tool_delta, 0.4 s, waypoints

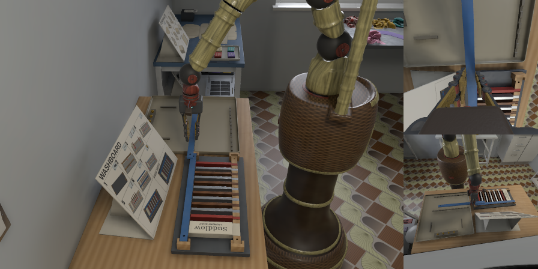R -50 833 1148, 0 100 1, 100 0 -5, 23. Base. Camera 950, -1 59 81, 100 1 0

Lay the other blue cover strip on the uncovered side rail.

R362579500499499500488 B500500500
